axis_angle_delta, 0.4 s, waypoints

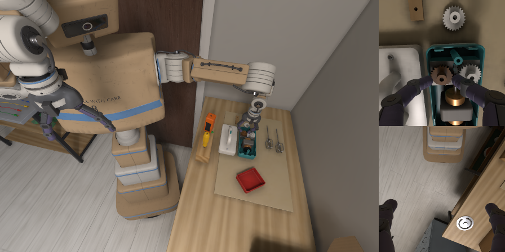R 284 -12 471, 0 0 -100, 0 100 0, 126, tips 0 -74 146, 0 74 147. L 102 646 69, 0 0 -100, 43 90 0, 27, tips 0 23 146, 0 -21 147. Base. Camera 600 197 838, -60 15 -78, 21 98 3

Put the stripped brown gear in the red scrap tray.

right position: 0.0 0.0 0.0
left position: 0.0 0.0 -0.4; rotation: 0.89 0.40 0.20 0.1; gripper: 1.4; thumb: 0.0 -0.6 0.0; index: 0.0 0.8 0.0
base: 0.0 0.0 0.0
